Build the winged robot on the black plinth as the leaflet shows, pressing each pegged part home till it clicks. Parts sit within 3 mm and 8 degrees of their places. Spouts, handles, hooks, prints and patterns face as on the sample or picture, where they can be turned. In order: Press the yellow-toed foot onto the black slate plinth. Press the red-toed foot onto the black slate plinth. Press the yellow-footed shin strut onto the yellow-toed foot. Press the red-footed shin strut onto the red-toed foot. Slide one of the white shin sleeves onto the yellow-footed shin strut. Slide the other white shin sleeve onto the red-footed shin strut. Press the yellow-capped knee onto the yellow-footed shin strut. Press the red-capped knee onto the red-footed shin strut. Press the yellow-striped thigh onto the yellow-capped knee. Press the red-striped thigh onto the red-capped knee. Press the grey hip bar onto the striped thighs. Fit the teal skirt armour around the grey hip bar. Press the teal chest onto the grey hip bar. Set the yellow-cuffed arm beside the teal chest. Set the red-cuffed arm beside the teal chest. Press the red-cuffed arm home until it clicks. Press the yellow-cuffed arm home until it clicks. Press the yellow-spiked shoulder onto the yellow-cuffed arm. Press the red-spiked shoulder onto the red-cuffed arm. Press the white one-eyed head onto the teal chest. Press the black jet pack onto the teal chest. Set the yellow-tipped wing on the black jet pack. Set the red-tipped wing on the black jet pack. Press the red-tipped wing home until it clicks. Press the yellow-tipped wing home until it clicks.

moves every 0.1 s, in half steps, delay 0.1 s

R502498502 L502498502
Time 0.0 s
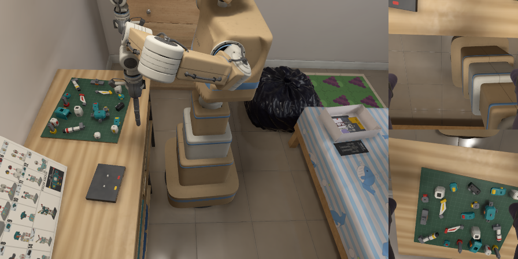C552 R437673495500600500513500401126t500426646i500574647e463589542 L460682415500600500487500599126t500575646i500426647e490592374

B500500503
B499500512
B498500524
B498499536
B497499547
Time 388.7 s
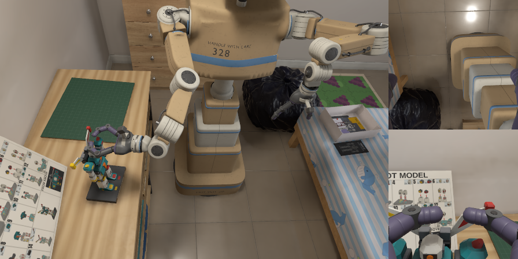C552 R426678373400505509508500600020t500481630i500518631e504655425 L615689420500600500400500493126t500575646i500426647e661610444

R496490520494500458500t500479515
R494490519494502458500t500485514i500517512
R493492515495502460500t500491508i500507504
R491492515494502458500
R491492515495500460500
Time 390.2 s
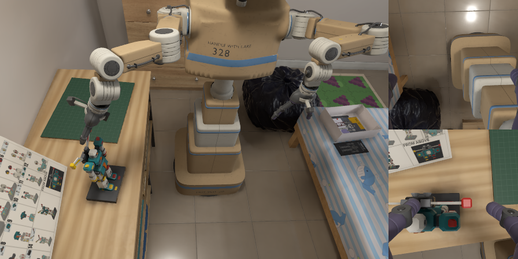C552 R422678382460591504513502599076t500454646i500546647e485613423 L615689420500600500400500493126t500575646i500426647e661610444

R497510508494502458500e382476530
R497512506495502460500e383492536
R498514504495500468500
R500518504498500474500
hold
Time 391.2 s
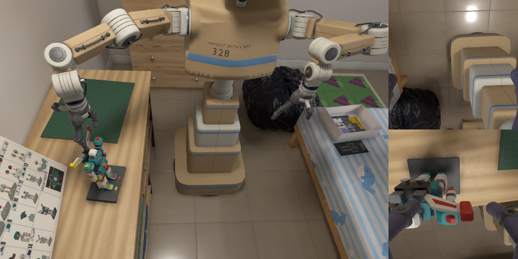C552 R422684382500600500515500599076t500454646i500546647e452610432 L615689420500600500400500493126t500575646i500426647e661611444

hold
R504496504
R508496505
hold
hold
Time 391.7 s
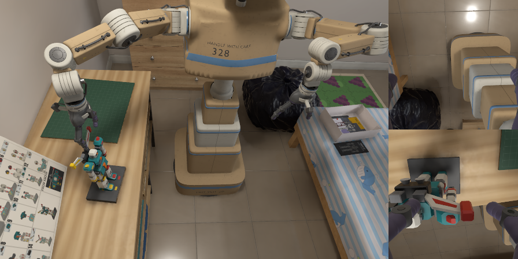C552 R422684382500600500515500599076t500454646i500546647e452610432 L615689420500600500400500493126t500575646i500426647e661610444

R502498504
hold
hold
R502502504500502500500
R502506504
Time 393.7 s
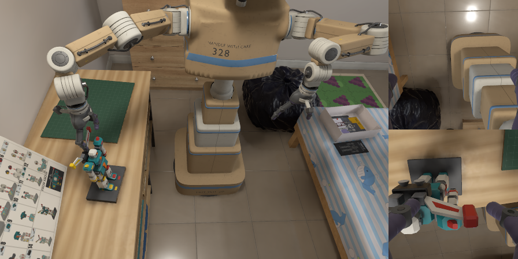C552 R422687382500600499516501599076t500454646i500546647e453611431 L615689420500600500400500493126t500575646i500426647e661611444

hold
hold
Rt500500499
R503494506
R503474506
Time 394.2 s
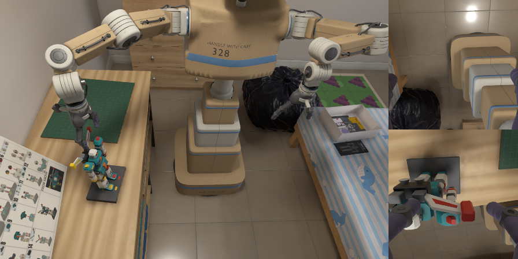C552 R422685382500600500516500599076t500454646i500546647e452610432 L615689420500600500400500493126t500575646i500426647e661610444

R503450506
R504436506
R504434506
R504444504
R502458504
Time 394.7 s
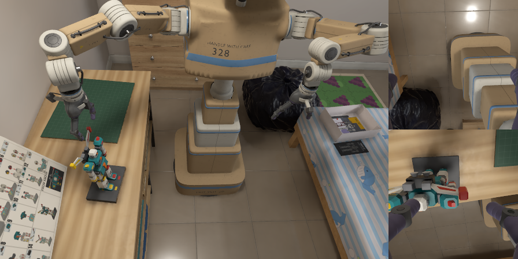C552 R422672382500600500516500599076t500454646i500546647e450605436 L615689420500600500400500493126t500575646i500426647e661610444

R502476504
hold
hold
hold
B502499500
B508497500
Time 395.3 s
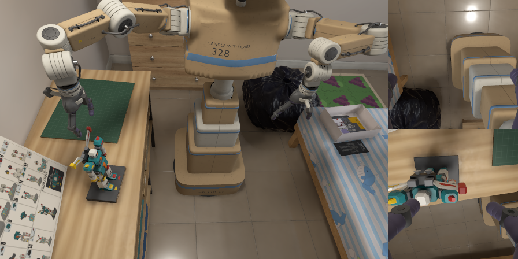C552 R422668382500600500516500599076t500454646i500546647e449603437 L615689420500600500400500493126t500575646i500426647e661610444

B517495500
B526492500
B532490500
B537488500
B538488500
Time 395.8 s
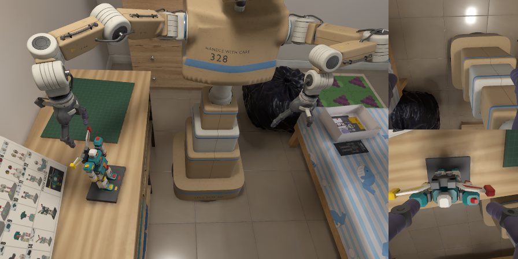C552 R419668370500600500516500599076t500454646i500546647e446604427 L612689408500600500400500493126t500575646i500426647e658611433

B536488500
B532490500
B526492500
B518494500
hold
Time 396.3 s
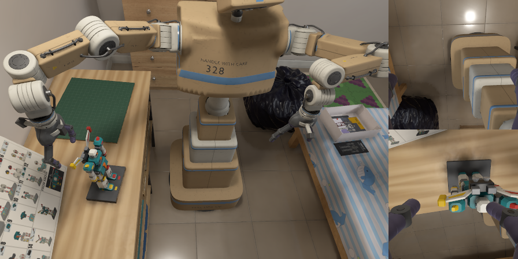C552 R415668352500600500516500599076t500454646i500546647e442603409 L607689391500600500400500493126t500575646i500426647e654610416

hold
hold
hold
hold
hold
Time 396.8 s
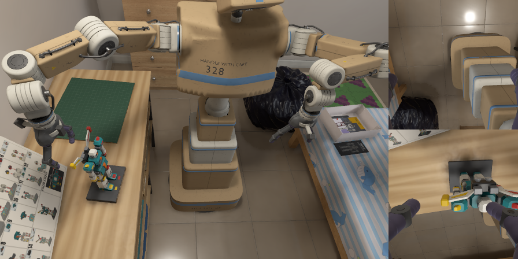C552 R415668352500600500516500599076t500454646i500546647e441603407 L607689390500600500400500493126t500575646i500426647e654610414

hold
hold
R509516507
R515540507
R517554507
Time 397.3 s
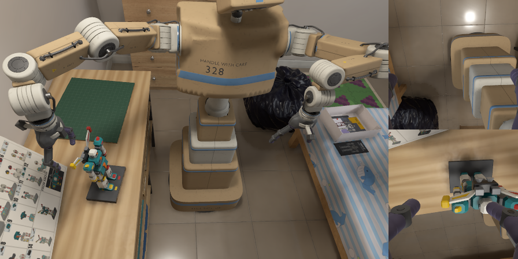C552 R415671352500600500516500599076t500453646i500546647e442604407 L607689390500600500400500493126t500575646i500426647e654610414

R517554507500498500500
R515548507
R511538507
R505518508
R503504506
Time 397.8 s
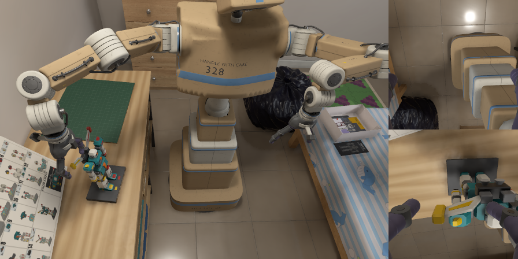C552 R418684353500600500515500599076t500453646i500546647e449607401 L607689390500600500400500493126t500575646i500426647e654610414

hold
hold
R504502504
R504506504
R504508504498500500500
R504508504
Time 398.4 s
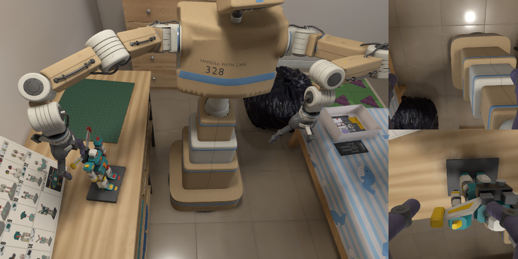C552 R418685352500600500515500599076t500453646i500546647e449608400 L607689390500600500400500493126t500575646i500426647e654610414

R502508504
R502508504
R502512504
R502516502
R500518502i500500501
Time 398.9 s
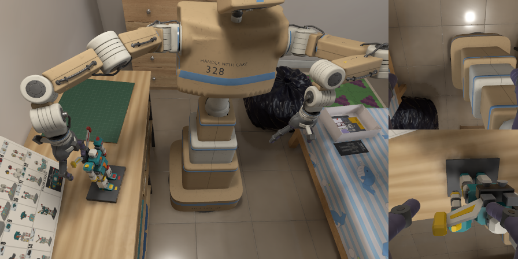C552 R418686353500600500515500599075t500453646i500546646e450609400 L607689390500600500400500493126t500575646i500426647e654610414

R500522500
Ri500501502
Ri500501503
Ri500502504
hold
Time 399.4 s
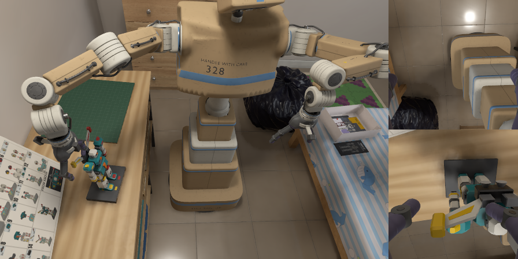C552 R419687353499600502514498599074t500454646i500545644e449610399 L608689390500600500400500493126t500575646i500426647e653611413

R500516500
R500510500i500503504
R500502498
R500494498
R500488500i500504502
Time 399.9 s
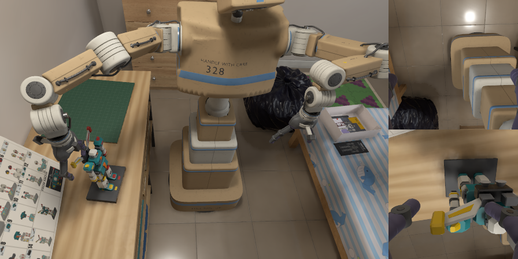C552 R419686353500600502514498599074t500454646i500545647e449609400 L607689390500600500400500493126t500575646i500426647e653611413

R500488502
Ri500500499
Ri500498498
hold
R502492504i500499499
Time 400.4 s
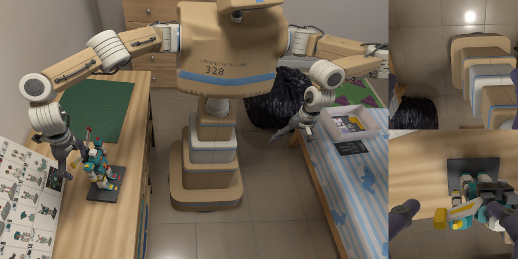C552 R418685352500600500515500599076t500454646i500547648e450608400 L607689390500600500400500493126t500575646i500426647e654610414

R503466506
R503436510
R504412524
R508412545e515436531
R515446577502500500500e558430521
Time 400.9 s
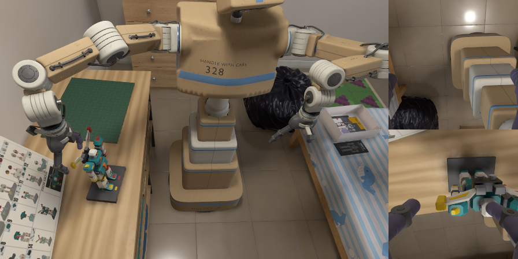C552 R418674354500600499515501599075t500454646i500546647e449602404 L607689390500600500400500493126t500575646i500426647e654610414

R517484601e585440513
R515510607e584466501
R513522601
R509524580
R507520560
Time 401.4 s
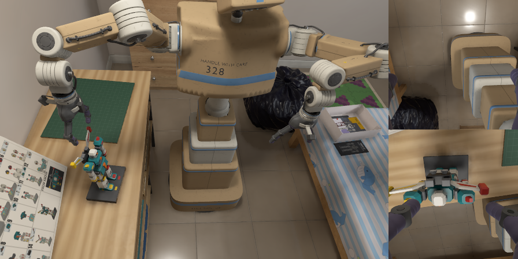C552 R421669377500600499515501599075t500454646i500546647e468589407 L607689390500600500400500493126t500575646i500426647e653610414

R503510534
R501502516500500500500
hold
hold
hold
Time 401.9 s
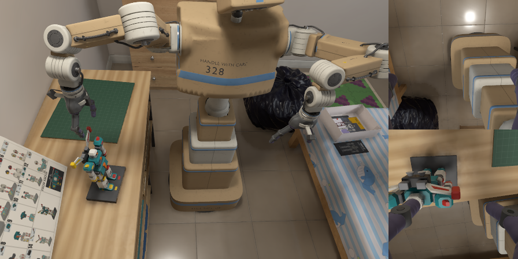C552 R422672385500600499515501599075t500454646i500546647e472589406 L607689390500600500400500493126t500575646i500426647e653610413

hold
R500498502
R500500500
hold
R500498502
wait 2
R492494525
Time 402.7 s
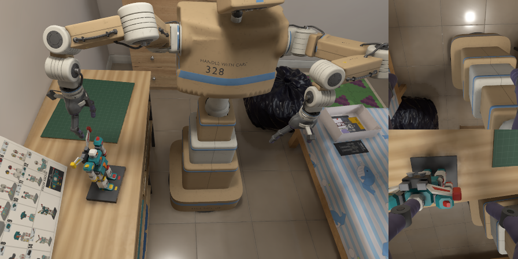C552 R422673384500600499515501599075t500454646i500546647e472589405 L607689390500600500400500493126t500575646i500426647e654610414

R482492550
R474490572
R469490583
R469490583
R472492575
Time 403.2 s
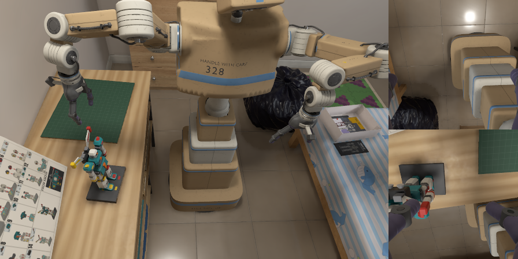C552 R416671399500600499515501599075t500454646i500546647e470588407 L607689390500600500400500493126t500575646i500426647e654610414

R479492560
R484494546
R492496527
hold
hold
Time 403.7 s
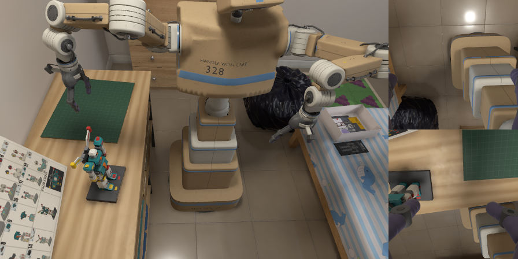C552 R411670411500600499515501599075t500454646i500546647e465587409 L607689390500600500400500493126t500575646i500426647e654611413

hold
R502496502
hold
R502494502
hold
hold
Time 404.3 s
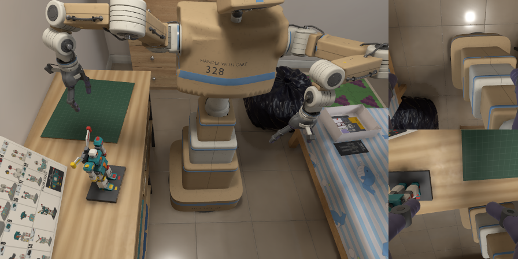C552 R412670411500600499515501599075t500454646i500546647e465587409 L607689390500600500400500493126t500575646i500426647e653611413

hold
hold
hold
hold
hold
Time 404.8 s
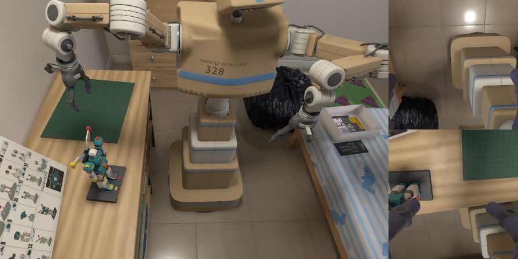C552 R412670411500600499515501599075t500454646i500546647e465587409 L607689390500600500400500493126t500575646i500426647e654611413

hold
hold
